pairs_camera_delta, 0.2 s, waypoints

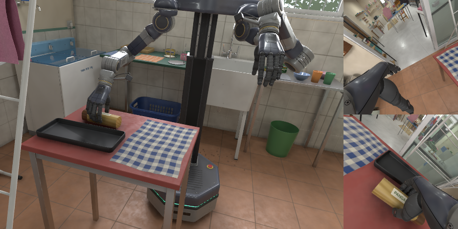R -303 12 1012, -9 90 43, -24 40 -89, 45, tips 16 15 124, 21 75 125, 4 75 125, -13 74 122, -27 71 109. L 285 -125 760, -9 90 43, 12 -42 90, 96, tips 15 12 123, 21 -106 124, 4 -106 125, -13 -107 122, -28 -104 102. Base. Camera 501, 9 -90 -43

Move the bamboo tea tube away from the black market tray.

R: position x=+1 y=-2 z=-1 rotation rx=+0.0 ry=+0.1 rz=+0.0 grip=-15 thumb thumb_x=+1 thumb_y=+23 thumb_z=-4 index index_x=+0 index_y=-12 index_z=-2 middle middle_x=+0 middle_y=-7 middle_z=-2 ring ring_x=+0 ring_y=-4 ring_z=-1 little little_x=+0 little_y=-1 little_z=+0 | L: position x=-2 y=+2 z=+3 rotation rx=-0.1 ry=+0.0 rz=+0.0 grip=-3 thumb thumb_x=+0 thumb_y=-7 thumb_z=+1 index index_x=+0 index_y=+8 index_z=+1 middle middle_x=+0 middle_y=+8 middle_z=+0 ring ring_x=+0 ring_y=+8 ring_z=+0 little little_x=+0 little_y=+6 little_z=+4 | base forward=+0 left=+0 turn_left=+0.0
